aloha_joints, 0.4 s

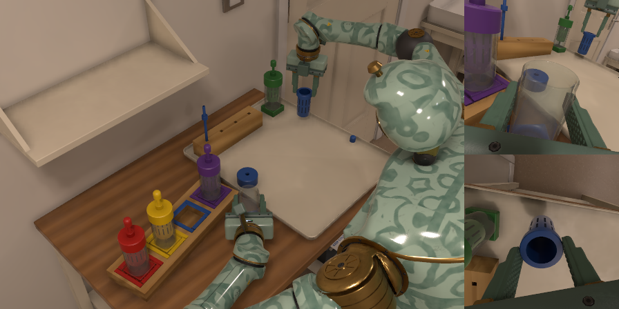R joints 110 52 -105 65 -114 103 54, 590 -442 126, 1 0 -100, -96 -27 -1, 49. L joints 68 43 -96 120 -33 -33 -71, 477 -3 82, 59 -79 -13, -80 -60 1, 54. Torso joints 265. Base. Camera -66 707 1017, 48 -58 -66, -79 -61 -4
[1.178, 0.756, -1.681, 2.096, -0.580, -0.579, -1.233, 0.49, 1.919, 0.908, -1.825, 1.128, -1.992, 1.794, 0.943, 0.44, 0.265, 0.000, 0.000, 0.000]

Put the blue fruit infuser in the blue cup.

[1.183, 0.756, -1.684, 2.098, -0.572, -0.582, -1.238, 0.40, 2.043, 0.889, -1.858, 1.419, -1.972, 1.851, 0.972, 0.35, 0.265, 0.000, 0.000, 0.000]
